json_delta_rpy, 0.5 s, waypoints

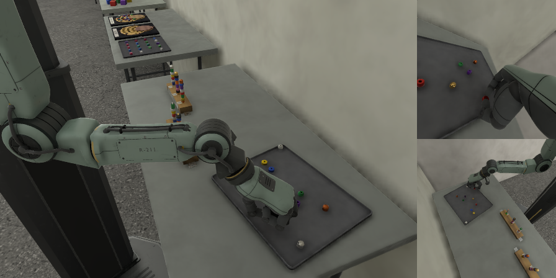R 425 310 33, 3 1 -100, 86 50 3, 2, tips 22 39 129, 25 69 131, 8 53 82, -13 49 73. Base. Camera 635 -65 594, -59 53 -61, 69 73 -3

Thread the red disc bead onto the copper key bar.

{"arm": {"position": {"x": -82.2, "y": 8.7, "z": 69.0}, "rotation": {"roll": -0.1, "pitch": 0.1, "yaw": 0.0}, "grip": 0.00, "thumb": {"thumb_x": 0.9, "thumb_y": 6.9, "thumb_z": -3.0}, "index": {"index_x": 0.9, "index_y": -5.8, "index_z": -2.7}, "middle": {"middle_x": 0.0, "middle_y": 1.1, "middle_z": -6.2}, "ring": {"ring_x": 0.0, "ring_y": 2.1, "ring_z": -5.6}}}
